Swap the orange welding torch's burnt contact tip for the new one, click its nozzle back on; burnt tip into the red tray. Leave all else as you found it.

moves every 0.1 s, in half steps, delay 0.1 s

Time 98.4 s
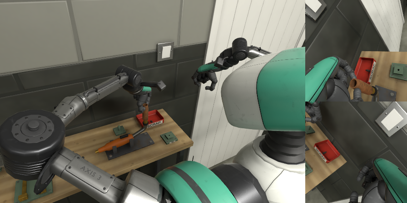C534 R554603428500600500428500570013t517527606i517566607m506543574r490541566l479539560e652581399 L493615409499600500469500405008t516469608i518436610m506455563r490457556l478458551e448563309

L500510498
L500512498
L500512498
L500514498
L500516498498500500500
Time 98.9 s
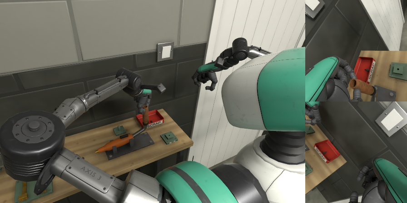C534 R554603428500600500428500570013t517527606i517566607m506543574r490541566l479539560e652581399 L493618408499600501469501405008t516469608i518436609m506455563r490457556l478458551e448564309

L498516500
L500516500
L500518498
L500522498
L498526498
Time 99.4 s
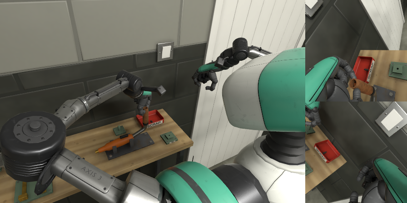C534 R554603428500600500428500570013t517527606i517566607m506543574r490541566l479539560e652581399 L493619409499600501469501405008t515469607i518436609m506455563r490457556l478458551e448564310

L498528498e502498504
L498500502500500500500t506473483e500500500
L498500500498500500500
hold
L500500500
